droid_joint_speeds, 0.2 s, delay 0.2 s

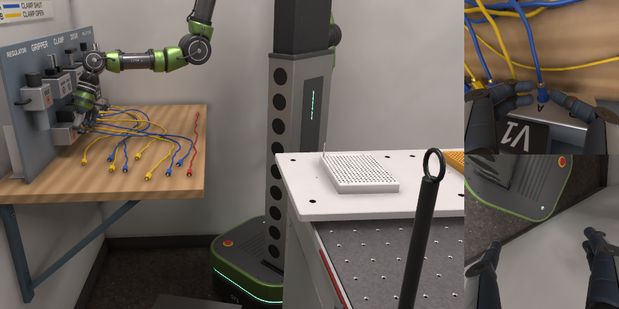R joints 1 -30 44 -23 -29 -10, 5 -217 624, 37 16 -92, 78 48 40, 126, tips 0 -75 146, 12 74 147, -12 74 147. L joints 66 10 82 -19 -68 -110, 294 677 924, 33 -3 -94, -57 79 -23, 21, tips 0 20 130, 12 -18 130, -12 -18 130. Torso joints 799. Base. Camera -997 1221 1346, 67 -65 -37, -70 -71 -1

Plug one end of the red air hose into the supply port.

[0.01, 0.00, 0.00, -0.01, 0.00, 0.00, 0.00, 0.000, 0.000, 0.000, 0.000, 0.000, 0.000, 0.000, 0.000, 0.000, -0.30, -0.51, 0.50, 0.06, 0.19, -0.26, 0.82, 0.000, 0.000, 0.000, 0.000, 0.000, 0.000, 0.000, 0.000, 0.000, 0.000, 0.000, 0.000, 0.00]
